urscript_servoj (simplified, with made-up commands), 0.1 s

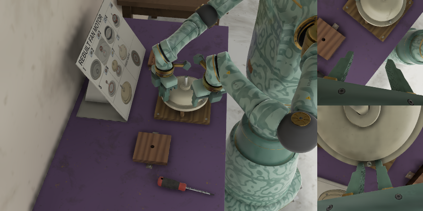R joints 53 -2 -61 70 81 -120 71, 466 27 72, 1 0 -100, -46 89 0, 21. L joints 90 67 -96 136 107 -77 15, 343 195 219, 7 -32 -94, -96 -26 2, 63. Torso joints 381. Base. Camera 530 1022 1090, -3 -68 -73, -100 4 0
right: servoj([0.9256, -0.0309, -1.0674, 1.2253, 1.4088, -2.0876, 1.2312])
right: rq_move(206)
left: servoj([1.5758, 1.1754, -1.6703, 2.3666, 1.8608, -1.3459, 0.2619])
left: rq_move(109)
set_torso([0.381])
set_base([0.000, 0.000, 0.0000])

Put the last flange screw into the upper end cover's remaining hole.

right: servoj([0.9356, -0.0160, -1.0595, 1.2676, 1.4500, -2.1215, 1.2071])
right: rq_move(193)
left: servoj([1.5472, 1.1978, -1.6990, 2.2729, 1.8579, -1.3615, 0.3197])
left: rq_move(139)
set_base([0.000, 0.000, 0.0001])
